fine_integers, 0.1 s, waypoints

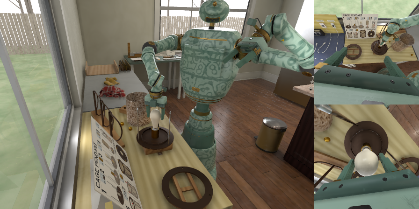R 527 -25 194, 0 1 -100, -37 93 1, 72. L 416 292 531, 59 -44 -68, -67 -73 -10, 110. Base. Camera 1169 539 698, -68 -58 -45, -66 75 2
52687,-2473,19386,-5839,30826,114,7234,41572,29249,53092,24973,-10402,11485,11000,0,0,0

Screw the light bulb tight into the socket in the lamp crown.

52679,-2505,19415,-6560,30687,109,7234,41491,29247,53148,25037,-10257,11480,11000,-16,4,7
